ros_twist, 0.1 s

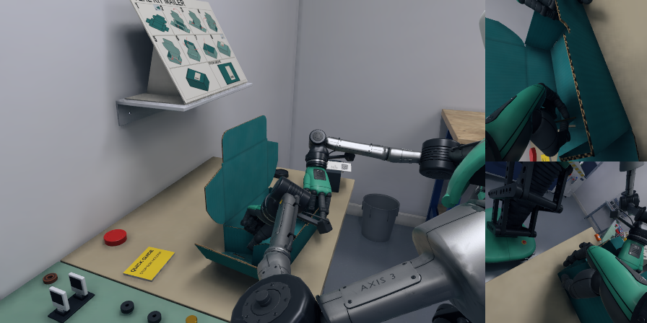R 478 -130 23, 4 17 -98, -69 72 9, 51, tips 15 51 119, 20 86 127, 4 147 108, -12 58 121, -25 61 109. L 515 113 23, 32 39 -87, -60 79 13, 0, tips 11 -35 108, 20 -49 107, 6 -46 63, -10 -44 55, -22 -42 51. Base. Camera 66 636 521, 63 -69 -37, -74 -68 1

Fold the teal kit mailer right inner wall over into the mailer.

right_twist: {linear: {x: 0.001, y: -0.002, z: -0.006}, angular: {x: 0.00, y: 0.00, z: 0.00}}
right_gripper: {position: 0.035}
right_thumb: {thumb_x: 0.000, thumb_y: 0.000, thumb_z: 0.000}
right_index: {index_x: 0.000, index_y: 0.000, index_z: 0.000}
right_middle: {middle_x: 0.000, middle_y: 0.000, middle_z: 0.000}
right_ring: {ring_x: 0.000, ring_y: 0.000, ring_z: 0.000}
right_little: {little_x: 0.000, little_y: 0.000, little_z: 0.000}
left_twist: {linear: {x: 0.000, y: 0.000, z: 0.000}, angular: {x: 0.00, y: 0.00, z: 0.00}}
left_gripper: {position: 0.000}
left_thumb: {thumb_x: 0.000, thumb_y: 0.000, thumb_z: 0.000}
left_index: {index_x: 0.000, index_y: 0.000, index_z: 0.000}
left_middle: {middle_x: 0.000, middle_y: 0.000, middle_z: 0.000}
left_ring: {ring_x: 0.000, ring_y: 0.000, ring_z: 0.000}
left_little: {little_x: 0.000, little_y: 0.000, little_z: 0.000}
cmd_vel: {linear: {x: 0.000, y: 0.000}, angular: {z: 0.00}}
